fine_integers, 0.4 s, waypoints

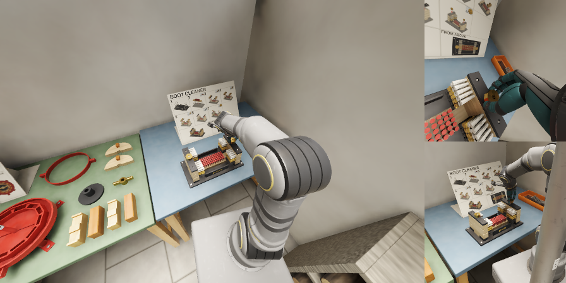R 465 -70 142, 1 3 -100, 57 -82 -2, 22, tips 14 22 104, 21 56 105, 5 58 106. Base. Camera 18 141 658, 66 -16 -74, -23 -97 0
46467,-7037,14177,-29735,-9363,-336,2194,1418,2245,10441,2127,5588,10535,490,5810,10563,0,0,0

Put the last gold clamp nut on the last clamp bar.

46208,-7267,14030,-30712,6908,-264,705,1188,3890,9969,1919,4640,10232,447,4590,10148,-11,26,5
